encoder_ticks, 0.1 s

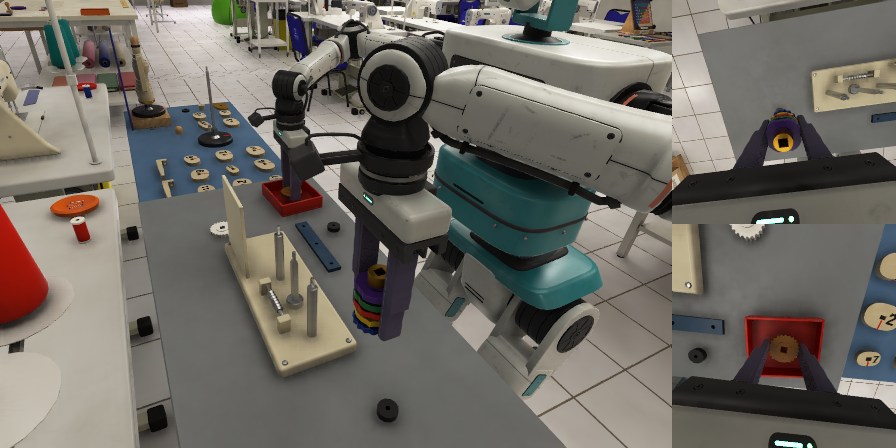R joints 96 85 -108 122 -96 79 -140, 344 -381 30, 0 1 -100, -5 -100 -1, 53. L joints 103 44 -89 99 -79 98 -125, 464 211 190, 0 1 -100, 0 -100 -1, 50. Torso joints 342. Base. Camera 673 502 532, -39 -75 -54, -90 44 4
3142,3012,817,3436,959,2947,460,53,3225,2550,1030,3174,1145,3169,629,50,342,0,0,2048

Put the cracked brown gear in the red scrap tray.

3123,3004,807,3430,943,2923,471,66,3225,2550,1030,3174,1146,3169,629,40,343,0,0,2048
